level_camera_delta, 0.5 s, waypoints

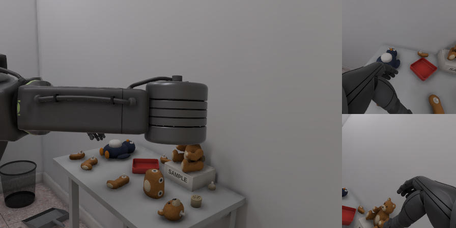R 17 250 927, -2 76 65, 30 -62 73, 63, tips 13 -1 105, 17 73 105, 3 75 105, -10 77 102, -23 74 92. L -261 410 1153, 52 79 -33, -20 -27 -94, 81, tips 13 14 102, 18 -92 103, 4 -92 104, -11 -93 101, -24 -90 83. Base. Camera 562, 2 25 97, 100 -6 0

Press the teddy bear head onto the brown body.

R498506533497468490483t500508500i500490500m500490500r500490500l500497499 L635519443495521496500t500500500i500499500m500500500r500500500
